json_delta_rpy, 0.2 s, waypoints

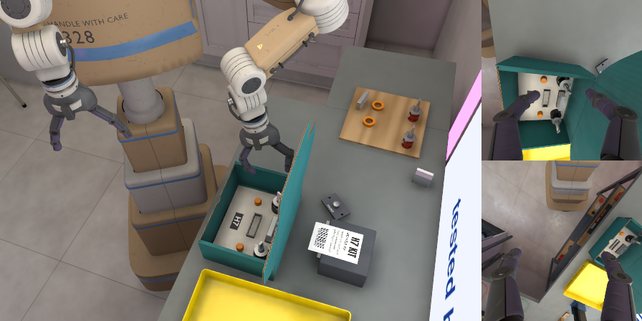R 343 -51 338, 0 0 -100, 0 100 0, 126, tips 0 -74 146, 0 74 147. L 360 320 136, 17 15 -97, 29 94 19, 74, tips 0 47 145, 0 -44 146. Base. Camera 950 209 985, -60 4 -80, 17 98 -7

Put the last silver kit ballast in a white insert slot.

{"right": {"position": {"x": 0.0, "y": 0.0, "z": 0.1}, "rotation": {"roll": 0.0, "pitch": -0.1, "yaw": 0.0}}, "left": {"position": {"x": -50.4, "y": 30.8, "z": 2.2}, "rotation": {"roll": -2.6, "pitch": 1.7, "yaw": 9.0}, "grip": 0.57, "thumb": {"thumb_x": 0.0, "thumb_y": -2.3, "thumb_z": 0.7}, "index": {"index_x": 0.0, "index_y": 0.1, "index_z": -0.1}}, "base": {"forward": -0.1, "left": 0.0, "turn_left": 0.0}}
